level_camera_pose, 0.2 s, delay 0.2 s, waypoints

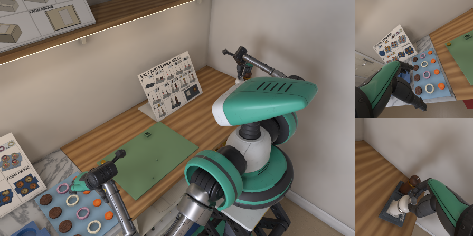R 391 847 1381, 0 100 0, 62 0 79, 17, tips 15 31 124, 24 62 125, 6 64 125, -10 43 56, -22 42 51. L -296 798 521, 0 100 0, 88 0 -47, 96, tips 15 12 123, 21 -106 124, 4 -106 125, -13 -107 122, -28 -104 102. Base. Camera 1037, 0 65 76, 100 0 0
R598712595500600500562500579017t500500500i500500500m500500500r500500500l500500500 L426700380500600500588500453096t500500500i500500500m500500500r500500500l500500500 B500500500

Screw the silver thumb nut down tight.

R598712595500600499575500567002t501506499i499498499m500495498r500499500l501499501 L426699380501600500588499452096 B500499500
